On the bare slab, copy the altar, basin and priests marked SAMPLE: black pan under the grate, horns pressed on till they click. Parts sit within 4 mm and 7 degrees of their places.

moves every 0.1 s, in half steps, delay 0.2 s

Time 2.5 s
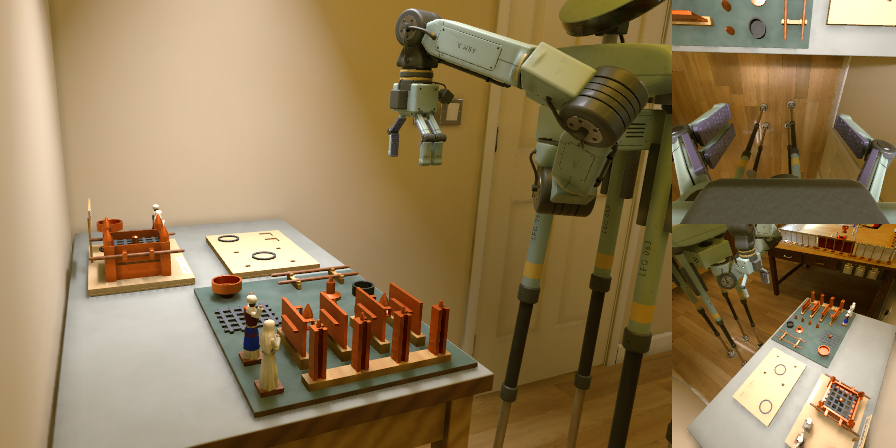C515 R537531507500600500457500590120e600501450

hold
B505499500
B516495500
B531490500
B543486500
B552483500
B553483500
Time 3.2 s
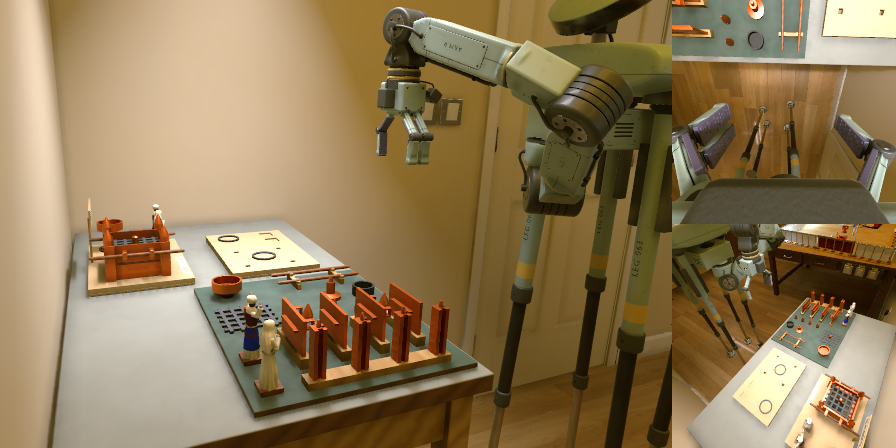C515 R528530506500600500457500590120e593501449

B549485500
B539488500
B525492500
B510496500
hold
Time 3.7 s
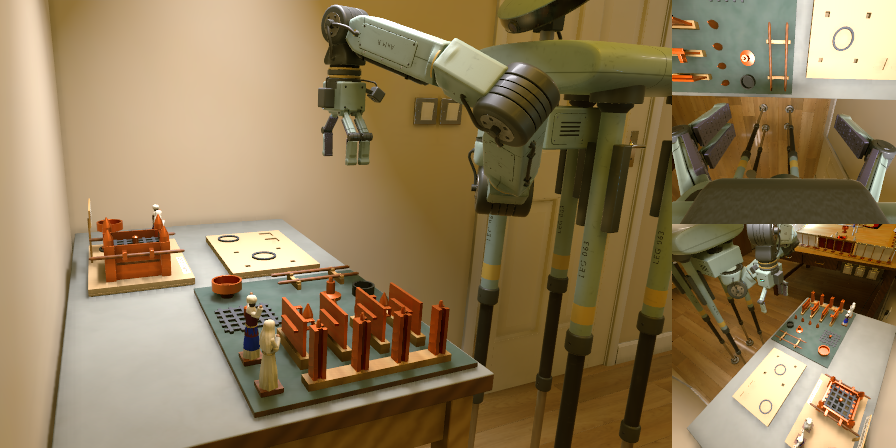C515 R501531502500600500457500590120e566501445

hold
hold
hold
hold
hold
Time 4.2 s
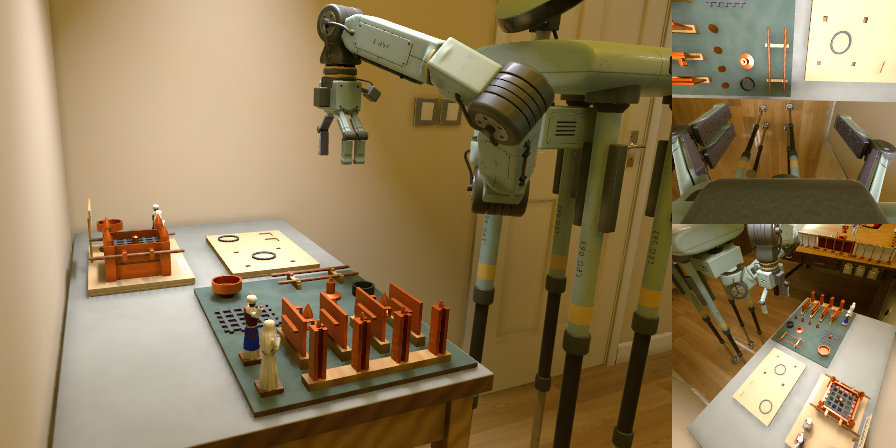C515 R501531503500600500457500590120e563501445

R505514493500500500460
R509532483500500500460
R517556471500500500460
R523576460500500500460
R529592449500502500460e551562461
R530602445500502500460e559568461
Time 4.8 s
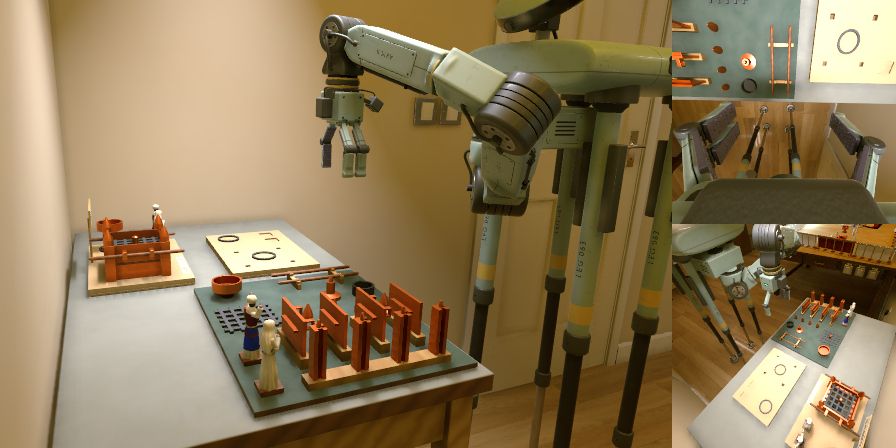C515 R503538499500600500457500590107e566506442

R533606445500502500466e575544475
R530602447e577532483
R527592453e563538485
R523578463
R517560474
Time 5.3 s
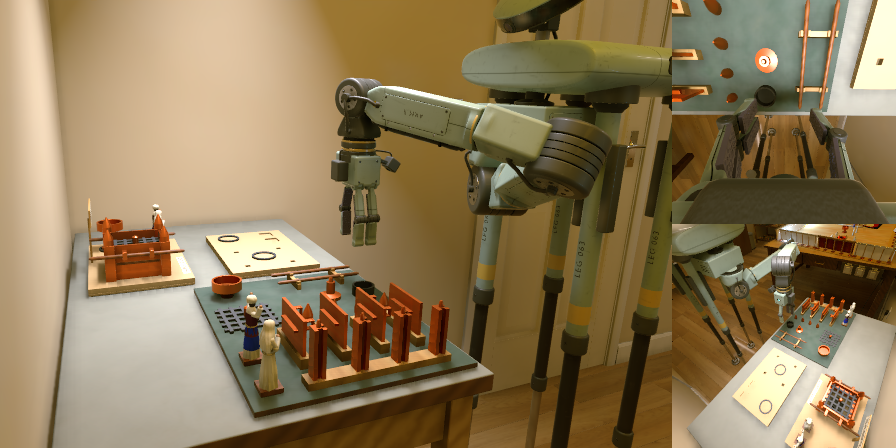C515 R511565485500600500459500591062e584520434

R509540483
R503520492
hold
hold
hold
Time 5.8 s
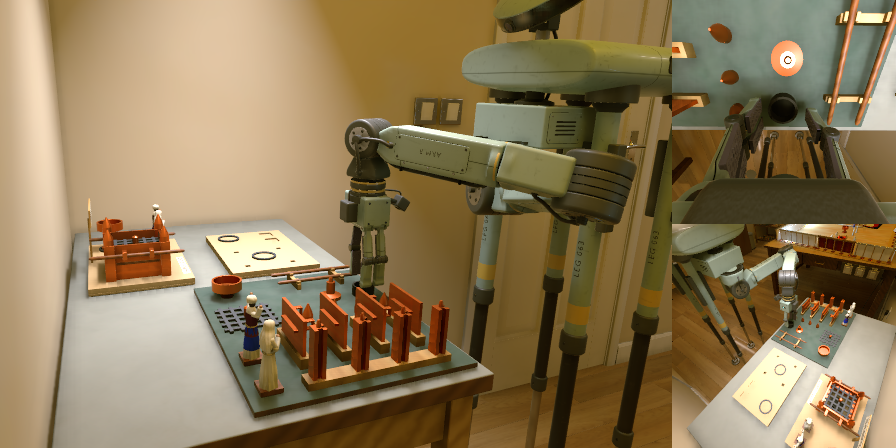C515 R515579478500600500459500591056e591528431

R501512499
R503524497
R501526499
R500518500
R500510500
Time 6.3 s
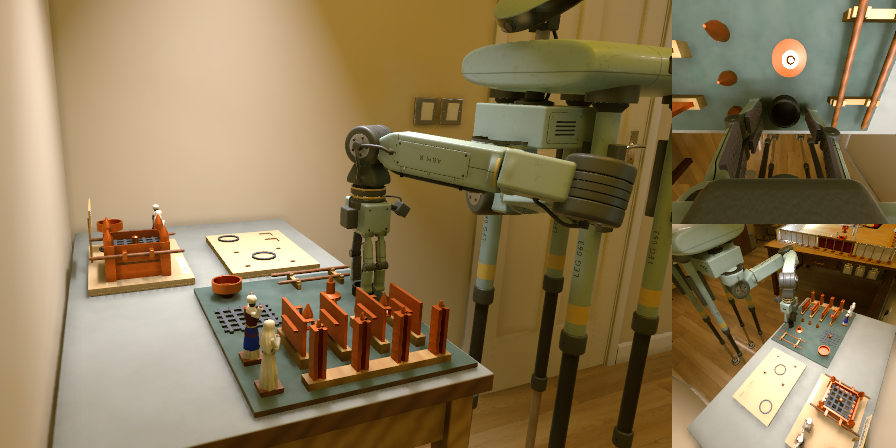C515 R515583478500600500459500591056e592530431

hold
hold
R500500500500502500474
hold
hold
hold
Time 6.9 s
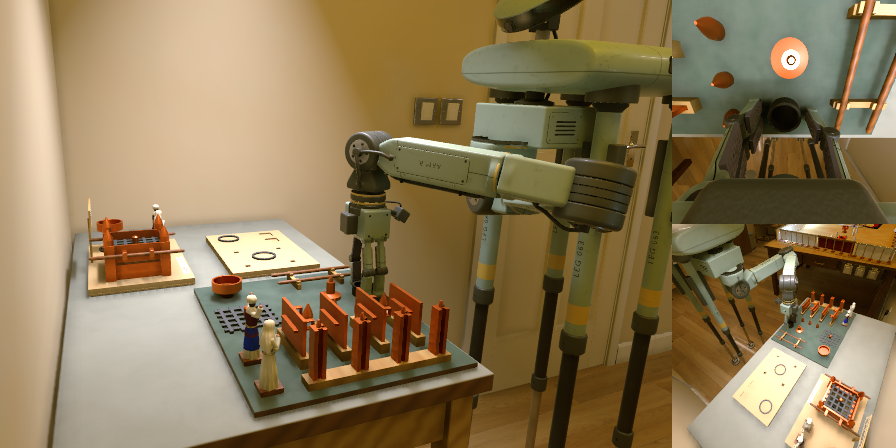C515 R515585478500600500459500591055e592531431

hold
hold
hold
hold
hold
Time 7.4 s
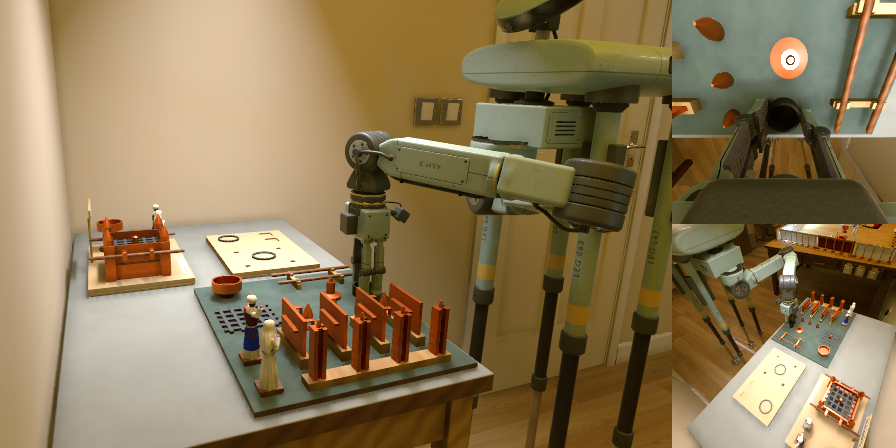C515 R515585478500600500460500591040e592531431

hold
R500484500
R499470501
R488462511
R474464524
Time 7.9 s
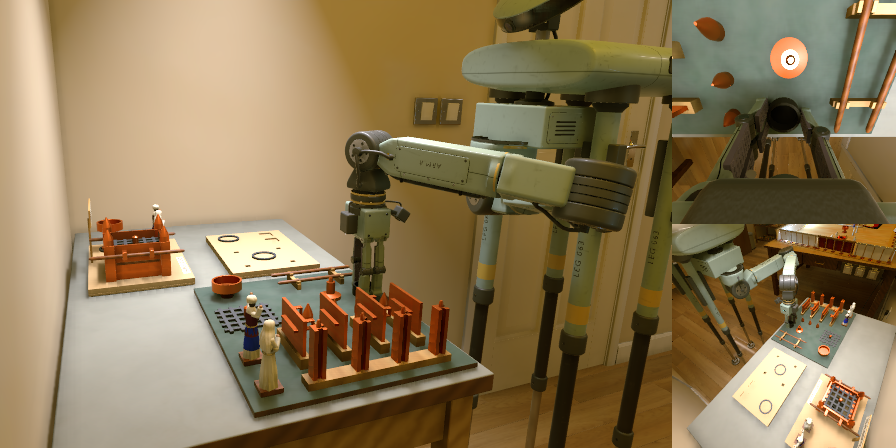C515 R515583478500600500460500591039e592531431

R449476548
R427488568
R412498582
R408502586
R405504586
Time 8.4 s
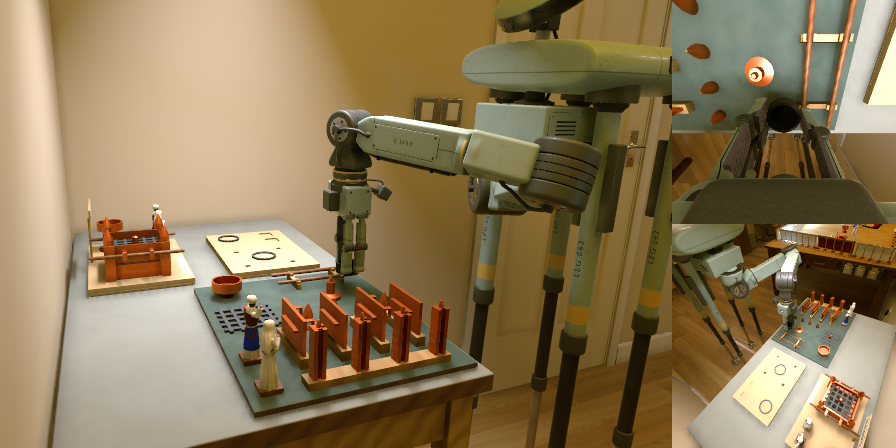C515 R504576488500600500460500591039e576524433

R408506583
R411508583
R411510583
R417510575
R427512565
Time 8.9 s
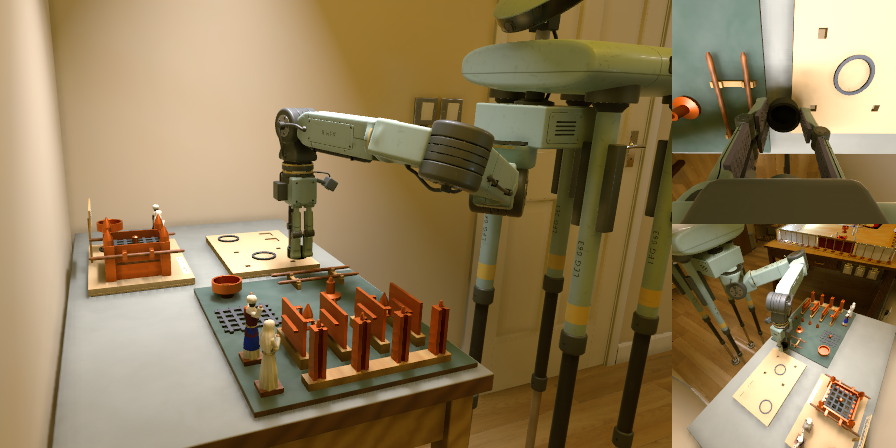C515 R479577510501600500460501591039e542521446

R450514546
R471514527
R485510511
hold
hold
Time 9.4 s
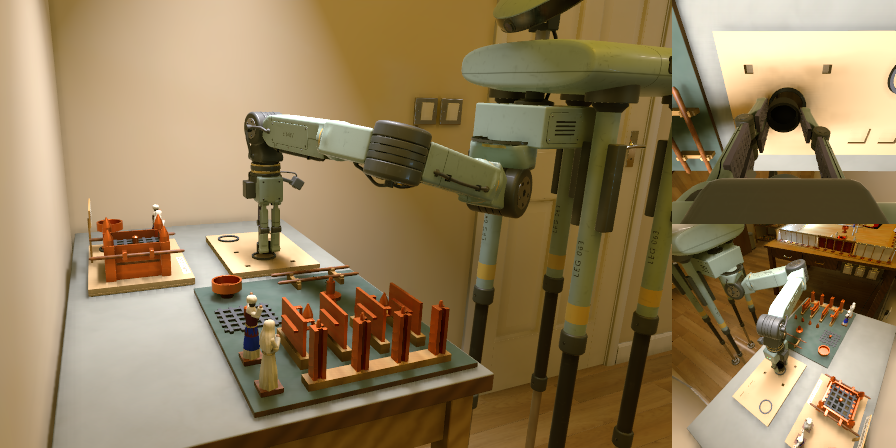C515 R463580525500600500460500591039e524522459

hold
hold
R499504501
R499510501500498497500
R500512500
R500512500500500500500
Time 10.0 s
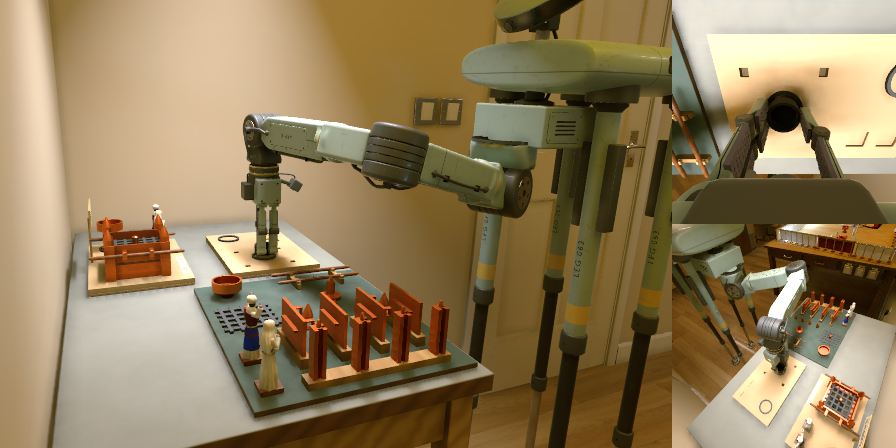C515 R462581526500600500459500591039e524523460

hold
hold
hold
R500500500500500500512
hold
hold
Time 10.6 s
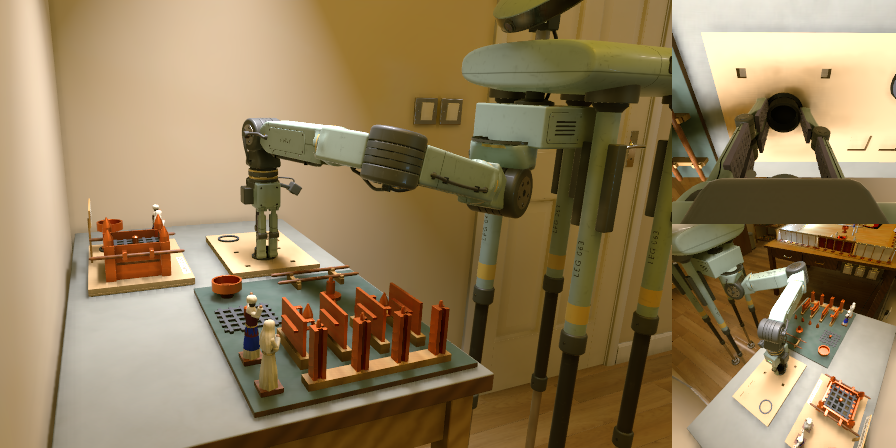C515 R462583526501600500459500591039e523524460

hold
hold
hold
R500492500
R500476500
R502452493500498500500
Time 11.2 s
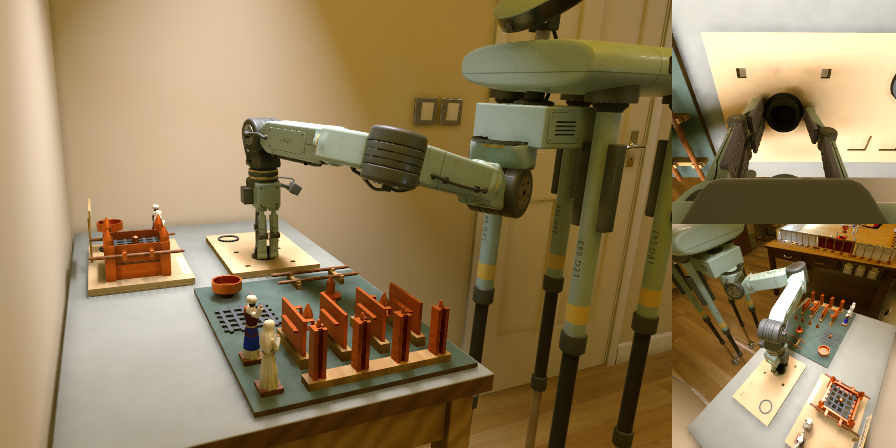C515 R462583526501600500459500591051e523524460

R505432482500494500500
R512432454500484500480
R522446414500468500500
R530468385500458500500e580474445
R532482375500456500500
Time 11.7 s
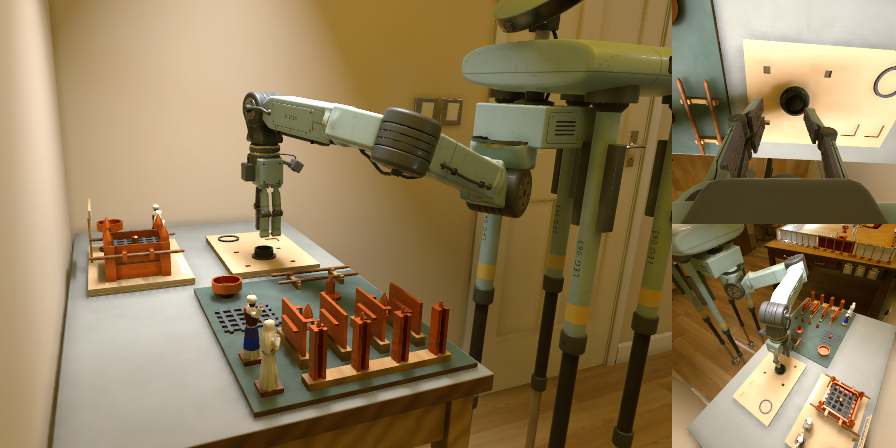C515 R464568519500600500451500587050e527517458

R533488374499456499500
R532492378499456499500
R530492374499454499500
R532492375500456500500
R533494377500456500500
